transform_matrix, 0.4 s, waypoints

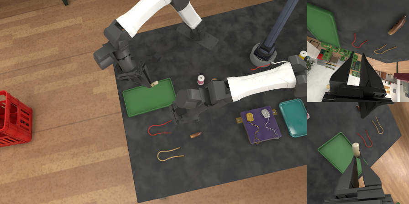R 437 -263 159, 20 54 -82, 83 36 44, 11. L 455 -102 89, 45 -44 -78, 56 81 -14, 22. Camera 719 114 1128, -22 -31 -93, -62 78 -11
right matrix: -0.529 0.825 0.199 0.437 0.762 0.358 0.540 -0.263 0.374 0.437 -0.818 0.159; gripper: 0.011
left matrix: -0.695 0.563 0.446 0.455 0.378 0.815 -0.440 -0.102 -0.612 -0.137 -0.779 0.089; gripper: 0.022

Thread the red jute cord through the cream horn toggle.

right matrix: -0.529 0.825 0.199 0.437 0.762 0.359 0.540 -0.263 0.374 0.437 -0.818 0.158; gripper: 0.009
left matrix: -0.579 0.648 0.495 0.468 0.478 0.761 -0.438 -0.118 -0.661 -0.017 -0.751 0.087
